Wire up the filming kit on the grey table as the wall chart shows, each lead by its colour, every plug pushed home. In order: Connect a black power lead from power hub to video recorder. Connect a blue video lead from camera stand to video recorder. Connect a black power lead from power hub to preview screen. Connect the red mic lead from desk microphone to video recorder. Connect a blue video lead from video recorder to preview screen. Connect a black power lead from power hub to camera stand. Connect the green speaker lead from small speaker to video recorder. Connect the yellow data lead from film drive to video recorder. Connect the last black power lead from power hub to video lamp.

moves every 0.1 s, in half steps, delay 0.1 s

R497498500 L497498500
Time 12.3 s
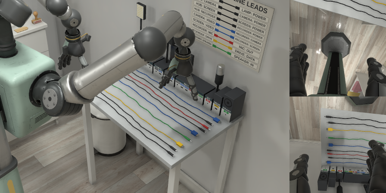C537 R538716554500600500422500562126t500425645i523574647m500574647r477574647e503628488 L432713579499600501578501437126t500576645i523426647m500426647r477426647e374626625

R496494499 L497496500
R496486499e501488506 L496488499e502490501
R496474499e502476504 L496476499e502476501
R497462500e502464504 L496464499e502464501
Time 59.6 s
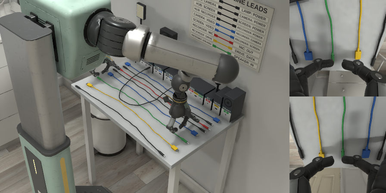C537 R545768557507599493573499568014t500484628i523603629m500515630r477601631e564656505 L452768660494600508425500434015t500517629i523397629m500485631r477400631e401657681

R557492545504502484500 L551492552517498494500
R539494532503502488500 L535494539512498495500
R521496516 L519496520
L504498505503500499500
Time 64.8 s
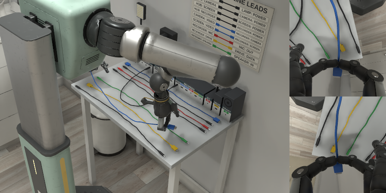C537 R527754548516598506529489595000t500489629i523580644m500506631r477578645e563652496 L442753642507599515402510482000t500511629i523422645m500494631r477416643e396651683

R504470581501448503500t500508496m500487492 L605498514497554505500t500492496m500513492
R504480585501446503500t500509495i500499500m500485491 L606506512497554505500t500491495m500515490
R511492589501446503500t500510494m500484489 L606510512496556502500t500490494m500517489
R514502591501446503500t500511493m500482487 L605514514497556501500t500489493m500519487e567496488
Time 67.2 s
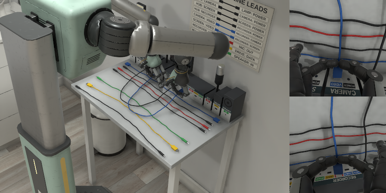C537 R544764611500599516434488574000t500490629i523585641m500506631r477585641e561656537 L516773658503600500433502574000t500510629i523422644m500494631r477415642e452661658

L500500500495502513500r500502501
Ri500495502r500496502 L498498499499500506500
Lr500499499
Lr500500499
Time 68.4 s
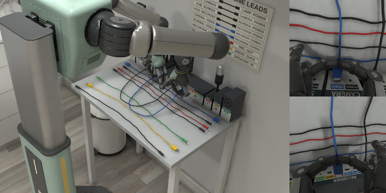C537 R545764611500599516434488574000t500490629i523578644m500506631r477579645e561656537 L518774659493600498434497575000t500510629i523422645m500494631r477422645e460663649

L500496504
hold
L499496502t500492495m500512492
Lt500491494m500514490
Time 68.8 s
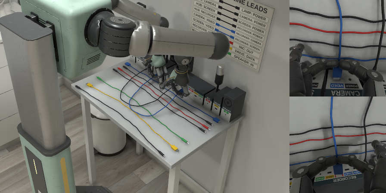C537 R544764611500599516434488574000t500490629i523578644m500506631r477579645e561656537 L518774659493600498434497575000t500510629i523422645m500494631r477422645e460664648

Lt500490494m500516489
L499496502t500488492m500519486
L502494504502500497500t500487491m500520485
L506492506503500495500
L508490509503500495500
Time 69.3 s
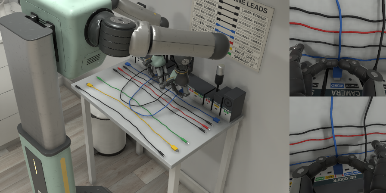C537 R544764611500599516434488574000t500490629i523578644m500506631r477579645e561656537 L518774660494600498434497575000t500510629i523422645m500494631r477422645e459663649

L511490513
L513490514
L516492516
L517492519
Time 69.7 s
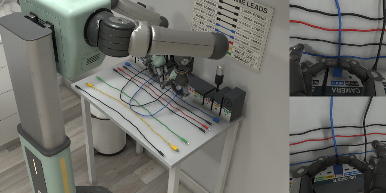C537 R544764611500599516434488574000t500490629i523578644m500506631r477579645e561656537 L519774660495600499434498575000t500510629i523422645m500494632r477422645e461664647

L499500502500500500500
hold
hold
L500500500
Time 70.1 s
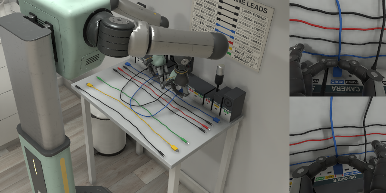C537 R544763611500599516434488574000t500490629i523578644m500506631r477579645e561656537 L519774661495600499434497575000t500510629i523422645m500494632r477422645e461664646

hold
hold
L502500504500500500500
L507500508
L509500512
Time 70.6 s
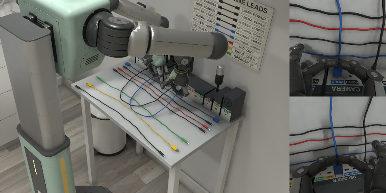C537 R544763611500599516434488574000t500490629i523578644m500506631r477579645e561656537 L519774660494600499434497575000t500510629i523422645m500494632r477422645e462664646

L513498514
L511498513
L507500511
L502502508
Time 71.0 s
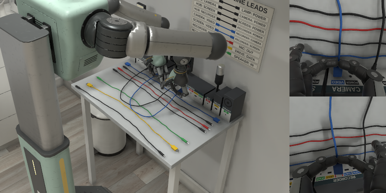C537 R543763610500599516434488574000t500490629i523578644m500506631r477579645e561656537 L519774660494600499434497575000t500510629i523422645m500494632r477422645e463665643

L500502504
L499502502
hold
Lt500491494i500501500m500515490r500501500
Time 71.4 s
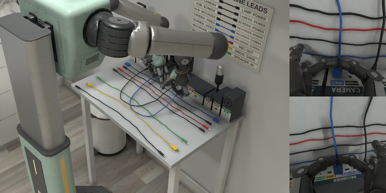C537 R544764611500599516434488574000t500490629i523578644m500506631r477579645e561656538 L519774660494600499434497575000t500510629i523422645m500494632r477422645e461664647

Lt500494496m500511493
hold
L502498504
L507496508
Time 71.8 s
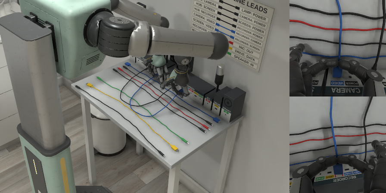C537 R544764611500599516434488574000t500490629i523578644m500506631r477579645e561656537 L519774660494600499434497575000t500510630i523423645m500494632r477423645e461664647

L508494509
L511494513t500493496i500499500
L513494517t500492495m500513491r500499500
L516492521t500490494m500515490
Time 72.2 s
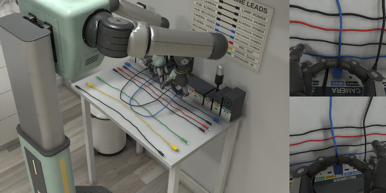C537 R544763610500599516434488574000t500490629i523578644m500506631r477579645e561656537 L519774660494600498435497576000t500510630i523423645m500494632r477423645e463666643

Lt500489493m500517488
L517492523t500488492m500519486
Lt500487491m500521485
L506506506500500500500 B500500500
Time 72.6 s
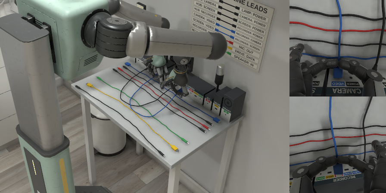C537 R543763610500599516434488574000t500490629i523578644m500506631r477579645e561656537 L519774660493600498435497576000t500510630i523422645m500494632r477422645e464666641

hold
Lm500521484
hold
hold
L504504505
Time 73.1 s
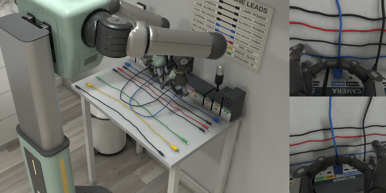C537 R543763610500599516434488574000t500490629i523578644m500506631r477579645e561656538 L519774660493600498435497576000t500510630i523422645m500494632r477422645e464666641

R502502501 L502504501 B502500500
R496502495 L498504496 B506500500
R492502491 L492504491 B509500500
R489504487 L491504488 B511500500
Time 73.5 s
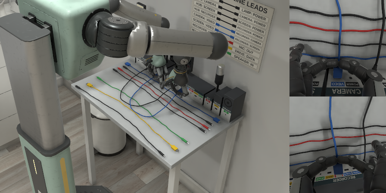C537 R543763610500599516434488574000t500490629i523578644m500506631r477579645e563656538 L518774660493600498435497576000t500510630i523422645m500494632r477422645e463665647

R487504486 L488504484 B513500500
R487504486 L488504484 B513500500
R489504487 L489504482 B513500499
R492504486 L493504484 B512499499
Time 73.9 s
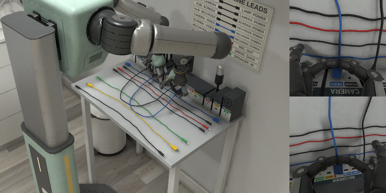C537 R543763611500599516434488574000t500490629i523578644m500506631r477579645e567657539 L518774660493600498435497576000t500510630i523422645m500494632r477422645e462664657

R494504487 L496502486 B511499500
R508504502 L508504502500500500500 B500500500
hold
L516504509 B495500499
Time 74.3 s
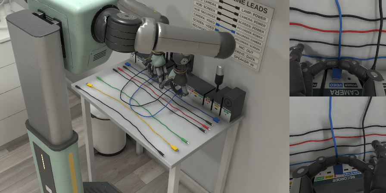C537 R544763611500599516434488574000t500490629i523578644m500506631r477579645e569657540 L518774660492600498435496576000t500510630i523422645m500494632r477422645e462664661

L516504509500500500500
hold
hold
hold
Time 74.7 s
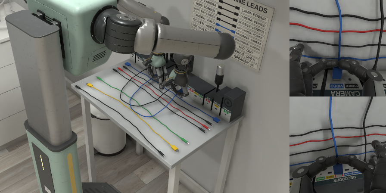C537 R544763610500599516434488574000t500490629i523578644m500506631r477579645e569657539 L518775660492600498435496576000t500510630i523422645m500494632r477422645e462664659

L510500503
hold
hold
L503502502500500500500
hold
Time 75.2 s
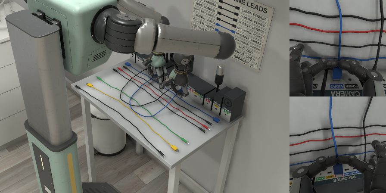C537 R544763610500599516434488574000t500490629i523578644m500506631r477579645e569657539 L518775660492600498435496576000t500510630i523422645m500494632r477422645e462664659

hold
hold
hold
L504496500501498494500
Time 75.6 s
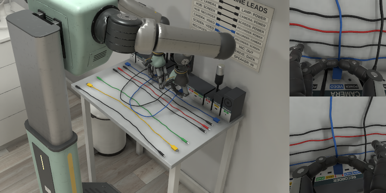C537 R544763611500599516434488574000t500490629i523578644m500506631r477579645e569657539 L517775660492600498435496576000t500510630i523422645m500494632r477422645e462664659

L507492500503496488500t500490493i500501500m500516488r500501500
L509490505503496490500t500489492m500518487
L510488510t500488492m500519486
L514488512t500486491i500499500m500521484
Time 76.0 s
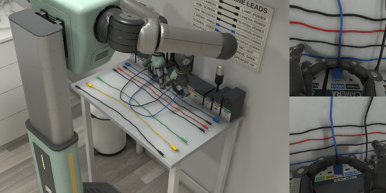C537 R545764611500599516434488574000t500490629i523578644m500506631r477579645e569657539 L518775660496600499434498575000t500510630i523423645m500494632r477423645e458663664

L515490513
L516492516t500486490
L513494514
hold
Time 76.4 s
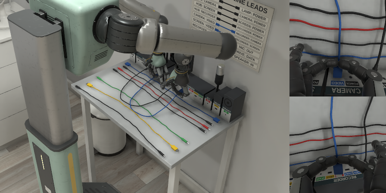C537 R544764611500599516434488574000t500490629i523578644m500506631r477579645e569657539 L519774660496600499434498575000t500510630i523422645m500494632r477423645e459663663

L514492512
hold
hold
L516490516
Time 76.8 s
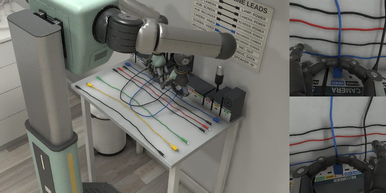C537 R544764611500599516434488574000t500490629i523578644m500506631r477579645e569657539 L519774660496600499434498575000t500510630i523422645m500494632r477423645e459663662

L518488517
L513490514
L507494508
L502496504
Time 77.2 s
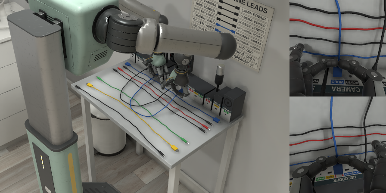C537 R544764611500599516434488574000t500490629i523578644m500506631r477579645e569657539 L519774661496600499434498575000t500510630i523422645m500494632r477423645e459663663

L500498500
hold
hold
hold
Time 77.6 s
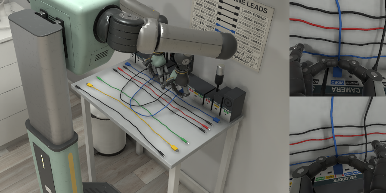C537 R545764611500599516434488574000t500490629i523578644m500506631r477579645e569657539 L519774660497600499434498575000t500510630i523422645m500494632r477423645e458663664

Lt500488491i500498499m500519485r500497499
Lt500495495i500488493m500509492r500488494
Lt500504498i500484491m500496497r500482490
Lt500507499i500479487m500491498r500478486
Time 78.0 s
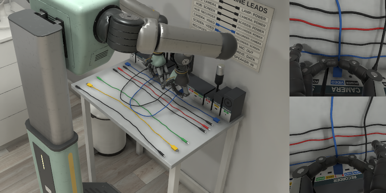C537 R544764611500599516434488574000t500490629i523578644m500506631r477579645e569657539 L519774660497600499434498575000t500511629i523413641m500494631r477414641e458663664

Lt500507500m500490499r500486490
Li500490492r500491492
Lt500503500m500497500r500496496
Lt500501500
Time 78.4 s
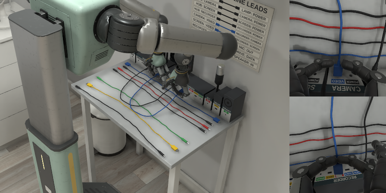C537 R544764611500599516434488574000t500490629i523578644m500506631r477579645e569657539 L520774661497600500434498575015t500517629i523399630m500484630r477399630e458662664

L495488497m500501500
L491472495
L482458492500498500500
L466452487501494498500
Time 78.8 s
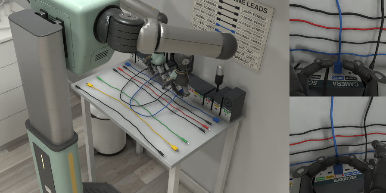C537 R545764611500599516434488574000t500490629i523578644m500506631r477579645e569657539 L518769660497600500433498574015t500517629i523398630m500485630r477398629e456659667

R493498508497500501500 L452456491502480497500
R488502521490500501500 L443466499504462498500
R484508539483500502500 L441474510506452497500
R481516558476502502500 L439482518507448495500e447494532
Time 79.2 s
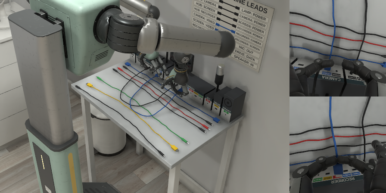C537 R543764614499599511434491575000t500490629i523578644m500506631r477579645e568657543 L508761659499600502420498559015t500517629i523398630m500485630r477398629e447657675

R482524563474502501500 L439490522507448495500
R490532561477502503500t500507496i500499501m500489493r500499500 L439494525506448497500
R498532547485502503500t500506496 L440496523506448497500
R505526528 L443498523509448496500
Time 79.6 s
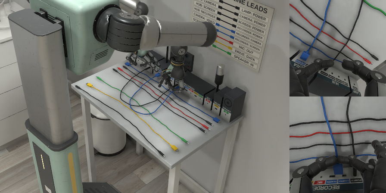C537 R541772628496600492436503576000t500490629i523578645m500506631r477578645e553662570 L494760666501600508402499518015t500517629i523398630m500485630r477398629e431657683

R507516511 L444502525509448496500
R504506500 L446504526507448495500
L446508529507448495500
L447510532509448496500e466502508
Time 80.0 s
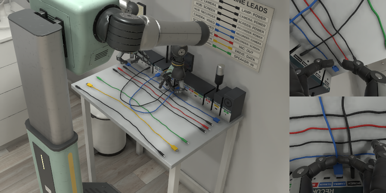C537 R542774630496600492436503576000t500490629i523577645m500506631r477578645e551664573 L482761672500599515402503478015t500517629i523398630m500485630r477398629e420659685

L448512530508448498500
L451514529507448495500
L455518527507452495500
L463522520506460497500
